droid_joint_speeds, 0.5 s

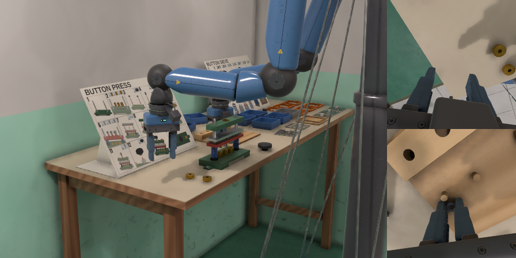R joints -8 11 68 0 -79 -147, 484 -159 20, 0 0 -100, -43 -91 0, 15. L joints 20 -4 99 0 -95 -58, 393 329 97, 0 0 -100, -62 -78 0, 52. Torso joints 829. Base. Camera -395 1359 502, 53 -81 -25, -83 -55 0

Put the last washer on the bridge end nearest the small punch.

[-0.24, -0.14, 0.52, 0.00, -0.38, 0.21, 0.92, 0.00, 0.00, 0.00, 0.00, 0.00, 0.00, 0.45, 0.000, 0.000, 0.000, 0.000]
